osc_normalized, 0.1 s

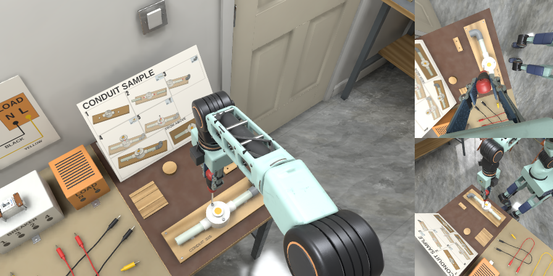R 526 64 242, 0 2 -100, -95 -32 -1, 31. Camera 109 147 1082, 54 -10 -84, -21 -98 -2

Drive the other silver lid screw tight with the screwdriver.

[0.003, -0.003, 0.000, 0.011, -0.005, 0.296, 0.61]
